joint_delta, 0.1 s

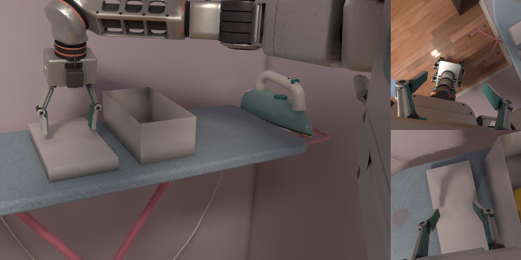R joints 84 49 -83 64 -137 98 -149, 699 -531 943, 20 -17 -97, -71 -71 -2, 94. L joints 132 4 -84 90 -89 119 -129, 340 -48 1271, 0 0 -100, 0 -100 0, 144. Torso joints 310. Camera 174 248 1281, 26 -90 -35, -96 -29 4

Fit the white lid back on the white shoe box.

R477515518517511466520540
